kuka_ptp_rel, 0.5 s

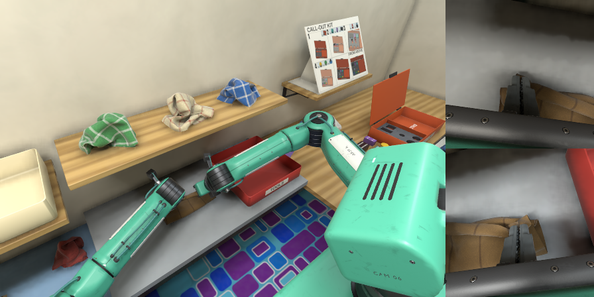R joints 97 23 -106 105 -125 74 -87, 652 -45 886, 60 -2 -80, -4 -100 0, 3. L joints 73 33 -77 102 44 -81 66, 693 111 881, 59 -3 -80, -4 -100 1, 2. Torso joints 545. Base. Camera 65 281 1605, 64 -46 -61, -59 -81 -1

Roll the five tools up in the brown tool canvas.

R: PTP_REL {A1 -0.34, A2 -0.13, A3 0.26, A4 -1.41, A5 2.00, A6 -0.61, A7 -1.73}
R: GRIP(0.0)
L: PTP_REL {A1 -0.39, A2 -0.76, A3 0.08, A4 -2.33, A5 2.29, A6 -0.06, A7 -1.73}
L: GRIP(0.6)
